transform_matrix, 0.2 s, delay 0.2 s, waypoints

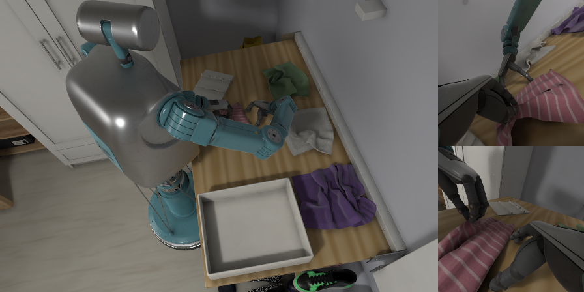R 440 -153 798, -43 26 -87, 45 89 4, 91, tips 15 -6 124, 21 100 126, 4 100 125. L 345 -82 840, 19 -15 -97, -88 41 -24, 0, tips 15 -44 122, 20 -58 124, 4 -55 124. Base. Camera -199 -733 1915, 32 44 -84, 70 -71 -11
right matrix: -0.783 0.452 -0.427 0.440 0.375 0.891 0.255 -0.153 0.496 0.040 -0.867 0.798; gripper: 0.091; thumb: 0.015 -0.006 0.124; index: 0.021 0.100 0.126; middle: 0.004 0.100 0.125
left matrix: -0.434 -0.880 0.193 0.345 -0.899 0.411 -0.150 -0.082 0.052 -0.238 -0.970 0.840; gripper: 0.000; thumb: 0.015 -0.044 0.122; index: 0.020 -0.058 0.124; middle: 0.004 -0.055 0.124
base: 0.000 0.000 0.000

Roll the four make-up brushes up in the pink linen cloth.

right matrix: -0.781 0.453 -0.429 0.440 0.378 0.891 0.252 -0.153 0.497 0.035 -0.867 0.797; index: 0.021 0.098 0.126; middle: 0.003 0.100 0.125
left matrix: -0.436 -0.871 0.225 0.349 -0.899 0.409 -0.158 -0.083 0.046 -0.271 -0.961 0.848; thumb: 0.018 -0.062 0.114; index: 0.020 -0.044 0.119; middle: 0.004 -0.050 0.121
base: 0.000 0.000 -0.001
